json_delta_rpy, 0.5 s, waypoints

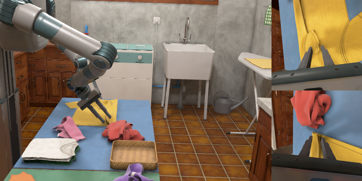R 456 -19 820, 64 0 -77, -77 0 -64, 34. L 370 305 821, 46 -37 -81, -87 1 -50, 34. Base. Camera 598 -1600 1476, 1 95 -30, 100 0 3

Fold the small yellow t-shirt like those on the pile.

{"right": {"position": {"x": -112.4, "y": 0.4, "z": 15.9}, "rotation": {"roll": 0.1, "pitch": 21.5, "yaw": 0.0}}, "left": {"position": {"x": -115.6, "y": -3.3, "z": 16.2}, "rotation": {"roll": 12.3, "pitch": 15.3, "yaw": 5.3}}}
